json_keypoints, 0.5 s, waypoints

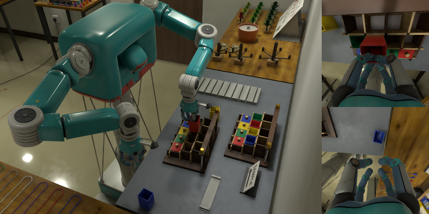R 324 -384 230, -1 -2 -100, -59 -81 2, 22, tips 0 -18 123, 18 0 123, 0 18 123, -18 0 123. L 379 5 144, -1 11 -99, 77 -64 -7, 1, tips 0 6 121, 7 0 122, 0 -8 122, -7 0 122. Base. Camera 784 -948 1045, -39 67 -62, 88 47 -5
{"right": {"points": [325.5, -382.1, 350.0, 336.8, -367.3, 229.6, 312.0, -401.4, 230.5], "thumb": [0.0, -17.8, 122.8], "index": [18.0, 0.0, 122.9], "middle": [0.0, 17.8, 122.7], "ring": [-18.1, 0.0, 122.7]}, "left": {"points": [379.7, -8.0, 263.7, 386.9, -2.0, 143.6, 370.7, 11.4, 145.1], "thumb": [0.0, 6.4, 121.4], "index": [6.9, 0.0, 122.3], "middle": [0.0, -8.1, 121.7], "ring": [-7.3, 0.0, 122.0]}, "base": [0.0, 0.0, 0.000]}

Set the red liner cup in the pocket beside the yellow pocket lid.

{"right": {"points": [325.5, -382.0, 350.1, 336.8, -367.3, 229.7, 312.0, -401.2, 230.6], "thumb": [0.0, -17.9, 122.8], "index": [17.7, 0.0, 122.6], "middle": [0.0, 17.7, 122.4], "ring": [-18.2, 0.0, 122.6]}, "left": {"points": [381.4, -9.2, 252.8, 388.3, -3.0, 132.8, 373.0, 9.8, 134.2], "thumb": [0.0, -19.6, 100.4], "index": [-30.1, 0.0, 82.3], "middle": [0.0, 28.2, 84.4], "ring": [29.3, 0.0, 84.3]}, "base": [-0.1, 0.0, 0.000]}
